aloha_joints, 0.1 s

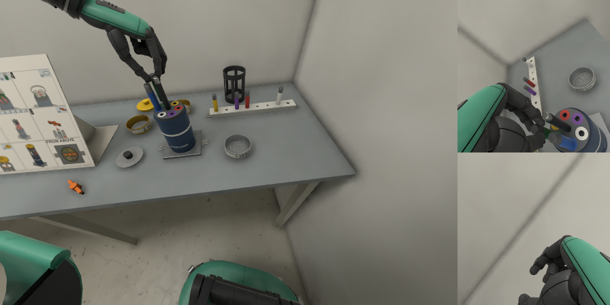R joints 147 4 -30 57 30 -110 25, 481 -95 686, 58 0 -82, 82 -1 58, 17, tips 15 24 124, 15 70 126, 6 43 74, -10 40 66, -22 39 60. L joints 124 76 -87 102 117 -77 -28, 503 283 224, 2 0 -100, -54 84 -2, 6, tips 15 -37 124, 24 -57 126, 6 -59 125, -11 -42 56, -22 -42 51. Torso joints 154. Base. Head 13 38. Camera 188 20 386, 60 18 -78, 22 -97 -5
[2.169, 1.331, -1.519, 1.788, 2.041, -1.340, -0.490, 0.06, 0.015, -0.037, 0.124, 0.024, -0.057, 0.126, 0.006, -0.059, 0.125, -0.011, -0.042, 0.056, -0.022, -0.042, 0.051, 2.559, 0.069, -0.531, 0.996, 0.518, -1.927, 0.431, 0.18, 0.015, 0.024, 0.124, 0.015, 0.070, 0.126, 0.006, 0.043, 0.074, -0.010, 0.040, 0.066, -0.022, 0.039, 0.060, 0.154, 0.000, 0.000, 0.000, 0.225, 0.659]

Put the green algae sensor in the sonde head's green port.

[2.162, 1.330, -1.521, 1.789, 2.039, -1.333, -0.493, 0.00, 0.017, -0.055, 0.118, 0.022, -0.048, 0.123, 0.006, -0.050, 0.121, -0.011, -0.043, 0.056, -0.022, -0.042, 0.050, 2.559, 0.069, -0.531, 0.997, 0.518, -1.927, 0.431, 0.18, 0.015, 0.024, 0.124, 0.015, 0.070, 0.125, 0.006, 0.043, 0.074, -0.010, 0.040, 0.066, -0.021, 0.039, 0.060, 0.154, 0.000, 0.000, 0.000, 0.225, 0.659]
